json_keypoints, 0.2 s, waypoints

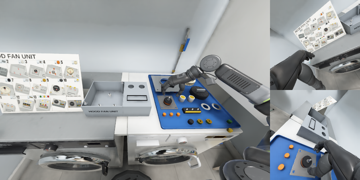R 414 -368 87, 1 0 -100, 54 84 1, 60, tips 15 9 124, 23 85 125, 6 84 125, -10 40 66, -21 39 59. L 330 421 205, 0 0 -100, -100 9 0, 96, tips 15 12 123, 21 -106 124, 4 -106 125, -13 -107 122, -28 -104 102. Base. Head -20 35. Camera 141 -30 444, 69 -28 -67, -34 -94 5
{"right": {"points": [413.5, -368.3, 206.9, 392.6, -401.4, 86.6, 435.8, -334.1, 87.2], "thumb": [14.9, 9.5, 124.3], "index": [23.3, 84.5, 125.0], "middle": [6.1, 84.4, 125.2], "ring": [-10.2, 40.4, 65.6], "little": [-21.4, 39.3, 59.2]}, "left": {"points": [329.8, 420.7, 325.0, 272.2, 425.9, 204.9, 387.7, 415.3, 205.0], "thumb": [15.1, 12.0, 123.1], "index": [21.1, -105.7, 124.2], "middle": [4.0, -106.2, 125.3], "ring": [-12.5, -106.9, 121.5], "little": [-28.1, -104.4, 102.2]}, "base": [0.0, 0.0, 0.000], "head": [-0.350, 0.610]}

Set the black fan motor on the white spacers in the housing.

{"right": {"points": [412.5, -370.3, 191.4, 391.6, -403.3, 71.1, 434.7, -336.2, 71.6], "thumb": [14.9, 9.4, 124.3], "index": [23.3, 84.7, 125.0], "middle": [6.1, 84.6, 125.2], "ring": [-10.3, 40.6, 65.2], "little": [-21.1, 39.3, 59.1]}, "left": {"points": [329.9, 420.5, 325.0, 272.2, 425.7, 205.0, 387.7, 415.1, 205.1]}, "base": [-0.1, -0.1, 0.000]}
